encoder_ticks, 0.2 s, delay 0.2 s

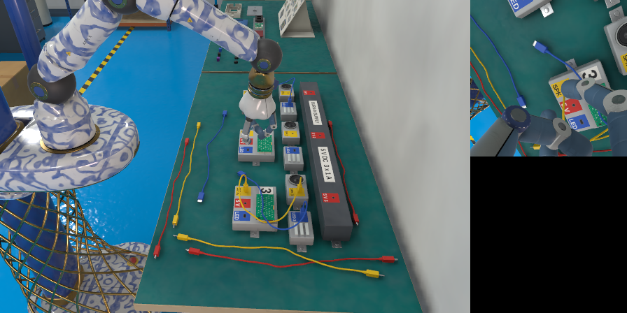R joints 12 41 11 82 5 65 51, 570 8 196, -11 20 -97, 54 -81 -23, 33, tips 0 28 102, 19 12 147, -20 12 147. Torso joints 590. Base. Camera 581 -858 780, -6 79 -61, 100 6 -2
2179,2511,2170,2982,2102,2784,2632,33,0,28,102,19,12,147,-20,12,147,590,0,0,2048

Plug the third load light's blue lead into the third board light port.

2251,2705,2206,2880,2220,2836,2594,33,0,28,102,19,12,147,-20,12,147,590,0,0,2048
